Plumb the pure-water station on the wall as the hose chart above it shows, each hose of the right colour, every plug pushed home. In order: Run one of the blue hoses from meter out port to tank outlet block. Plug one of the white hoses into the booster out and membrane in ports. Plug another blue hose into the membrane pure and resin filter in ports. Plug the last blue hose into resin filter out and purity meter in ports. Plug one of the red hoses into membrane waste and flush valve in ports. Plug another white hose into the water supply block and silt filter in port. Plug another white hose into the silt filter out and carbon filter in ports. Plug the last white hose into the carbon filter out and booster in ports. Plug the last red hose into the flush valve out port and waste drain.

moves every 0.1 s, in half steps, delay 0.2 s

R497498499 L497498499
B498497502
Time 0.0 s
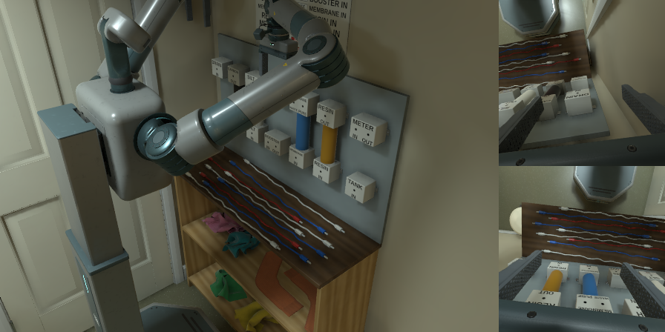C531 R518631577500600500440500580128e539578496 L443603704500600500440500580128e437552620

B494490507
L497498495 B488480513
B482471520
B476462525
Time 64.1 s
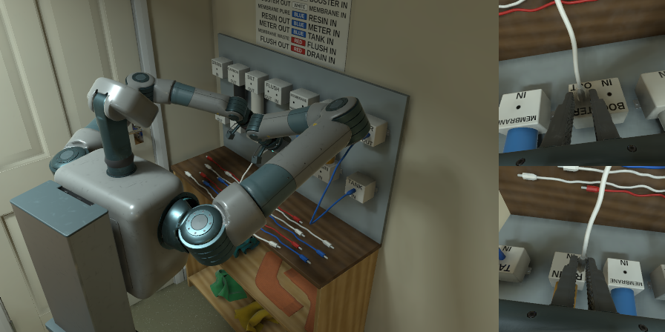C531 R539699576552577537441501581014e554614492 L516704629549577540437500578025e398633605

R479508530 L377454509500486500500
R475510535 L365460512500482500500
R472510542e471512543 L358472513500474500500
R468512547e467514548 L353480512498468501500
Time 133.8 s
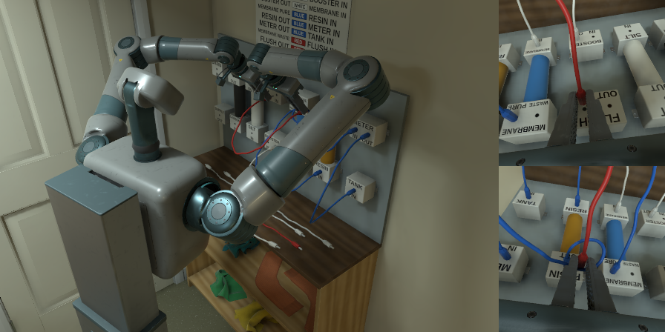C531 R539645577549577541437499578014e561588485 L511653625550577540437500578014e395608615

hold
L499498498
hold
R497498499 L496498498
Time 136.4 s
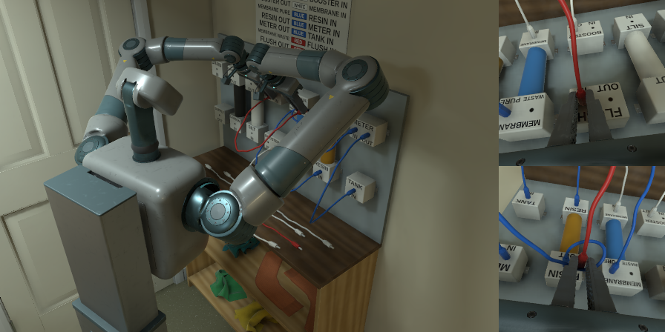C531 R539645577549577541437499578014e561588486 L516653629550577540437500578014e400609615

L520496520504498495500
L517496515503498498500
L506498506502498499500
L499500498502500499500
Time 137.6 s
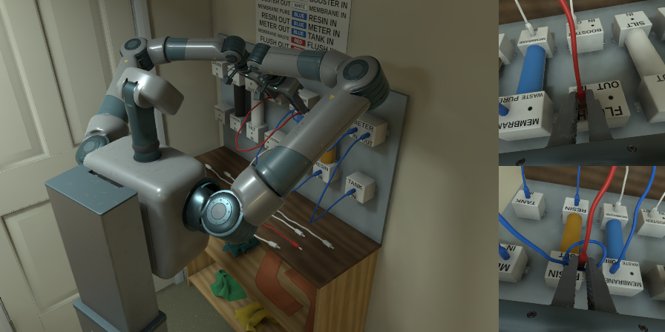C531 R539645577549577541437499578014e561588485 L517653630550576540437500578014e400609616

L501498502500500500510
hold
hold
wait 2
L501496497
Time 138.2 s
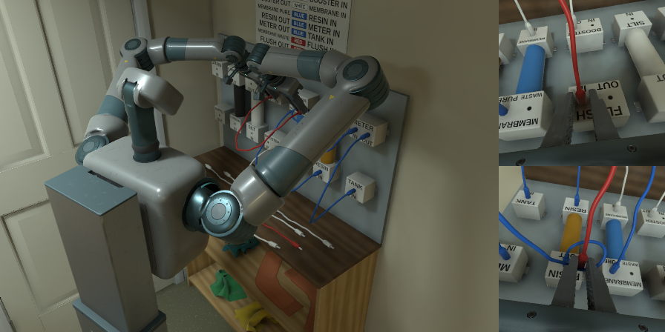C531 R539645577549577541437499578014e561588485 L518653630550576540437500578024e400609616

hold
hold
L499498498
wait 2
L495488496
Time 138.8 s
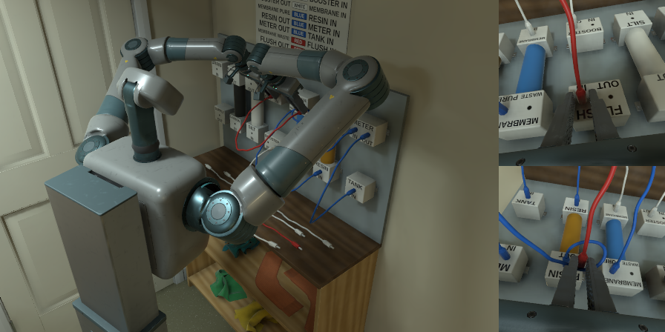C531 R539645577549577541437499578014e561588485 L518653630550576540437500578024e400609616

L488478493
R497500502 L471460492502498499500
R493500507500498500500 L450450492500496500500e461476492
R485502517 L421446499500492500500e437476491
R479502526e484498530 L394448509500490500500e414480492
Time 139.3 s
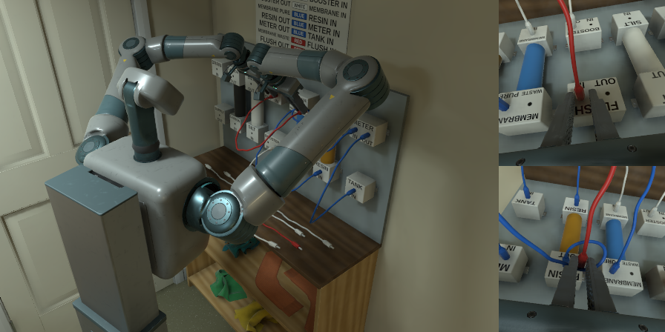C531 R539645578549577541437499577014e561588486 L514648629550576541437500577024e397607615

R472506535e476498540 L372456516500486500500
R470506541 L361460521500482500500
R465508549 L354470521500474500500
R462510556500498500500 L353480519498468501500
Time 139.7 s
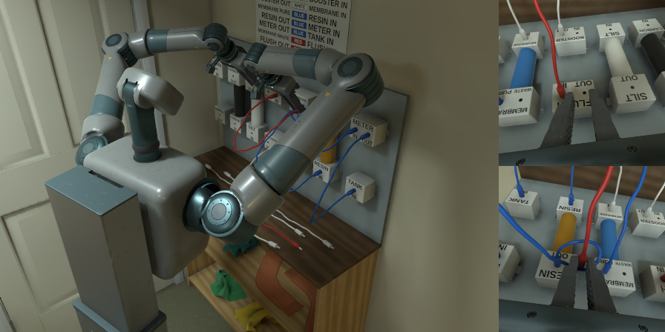C531 R535646583549577541436499577014e558587491 L496641632547576545431500573024e381604613

R459512562 L349488517498462501500
R459512565 L348494515499458503500e408502479
R459512565 L351498513499456503500e415504479
R463514564 L360498508499458503500e422506479
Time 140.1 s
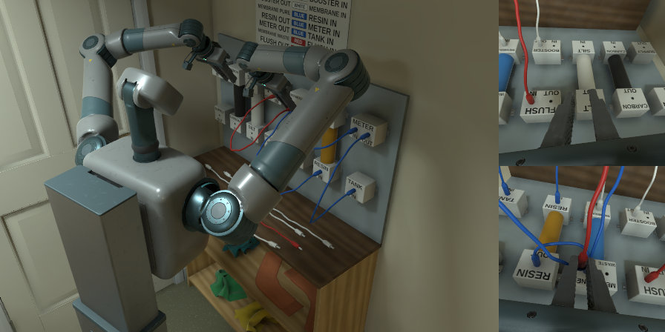C531 R529648593549577541436500577014e552588501 L472638635539576552419501559024e364605611

R479518559 L385500506499466503500e439508483
R495520551 L414500503499474503500
R510516537 L451500501
R516510521
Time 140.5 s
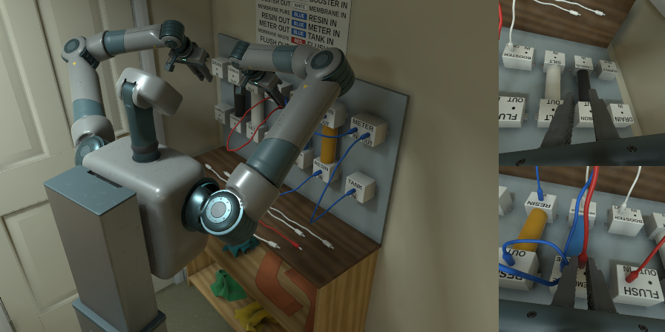C531 R525651603549577541436500577014e546591510 L452638637527576559409501542024e353606608

R514504510 L494496494500496500500
hold
hold
L498498497
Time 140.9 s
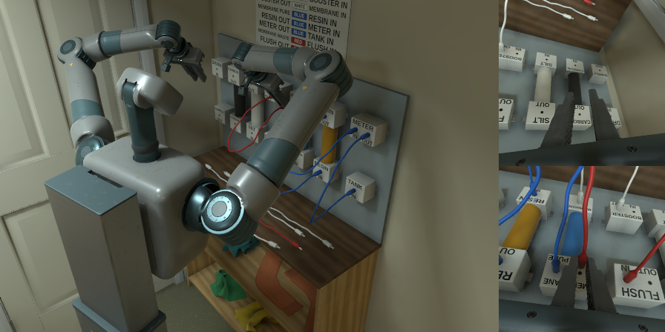C531 R527652606549577541436499577014e546593511 L450638637525576560408500538024e351606607

hold
hold
hold
R501498494
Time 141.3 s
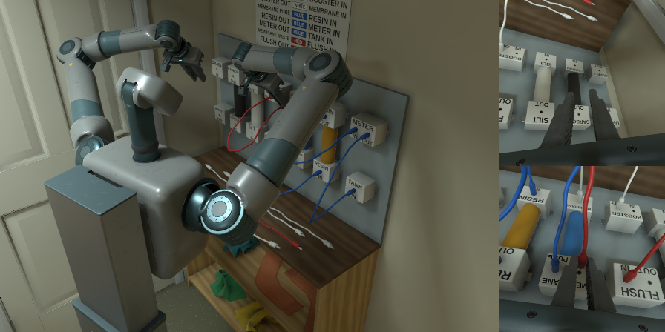C531 R527652606549577541436500577014e546593512 L449638637525576560407500538024e351606607

R503498493 L504498495
hold
hold
hold
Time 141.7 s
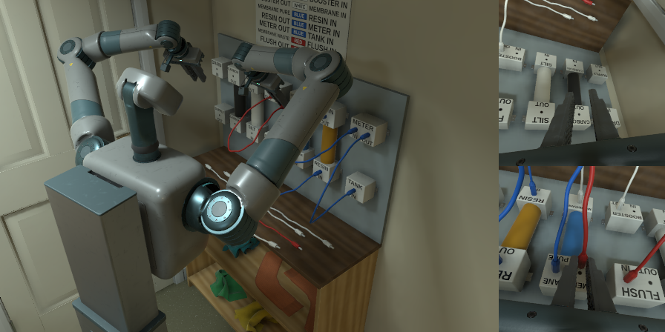C531 R527652606549577541436500577014e547593511 L449638637525576560408500538024e351606607

hold
hold
hold
hold
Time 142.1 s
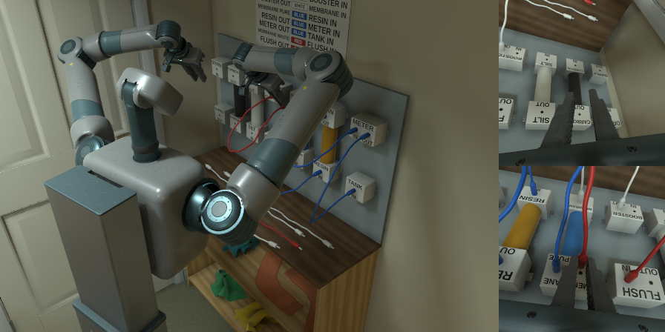C531 R527652606549577541436500577014e547593511 L450638637525576560408500538024e351606607

hold
hold
R504496502501502497500
R504494507
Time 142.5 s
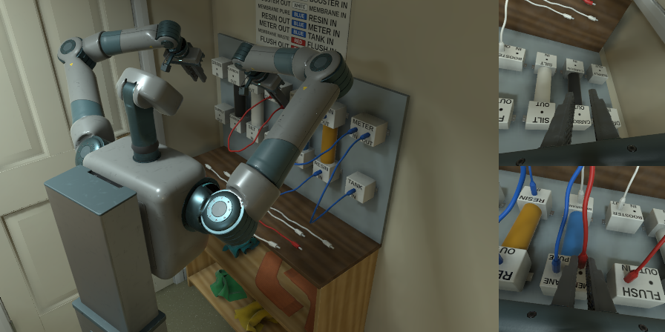C531 R527652606549577541436500577014e547593511 L450638637525576560408500538024e351606607

R509494511501502497500
R513496513
R518498512502502499500
R519498511
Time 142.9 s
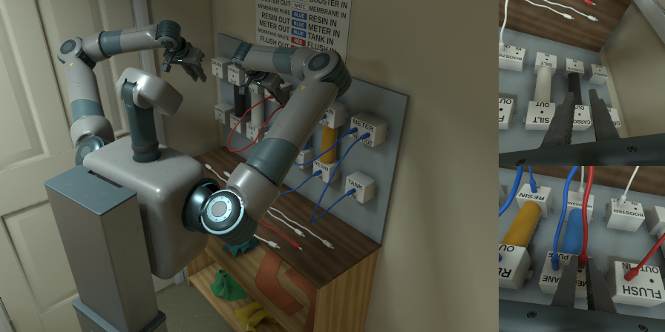C531 R528652608550576541437500577014e546593512 L450638637525576560408500538024e351606607

R518498510
R515498509
R514498507
hold
